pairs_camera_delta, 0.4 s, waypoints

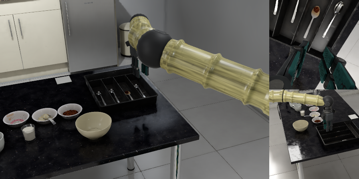R 28 -84 1561, 3 88 47, 88 -25 41, 34. Camera 832, -2 -88 -47

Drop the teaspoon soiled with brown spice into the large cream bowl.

position x=-50 y=+50 z=+69 rotation rx=+0.5 ry=+5.5 rz=+4.0
